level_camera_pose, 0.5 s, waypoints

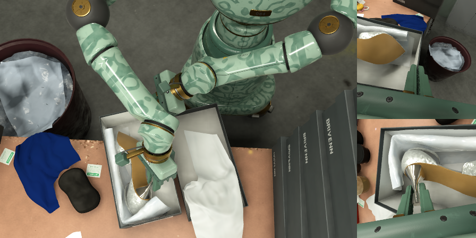R -64 874 114, -10 88 -46, -58 32 75, 13. L -101 864 319, -80 57 -20, -24 1 97, 3. Camera 966, 0 95 31, 100 0 0
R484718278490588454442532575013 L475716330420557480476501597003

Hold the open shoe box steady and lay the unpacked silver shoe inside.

R486726280503595469437525574000 L475716330420557480476501597000
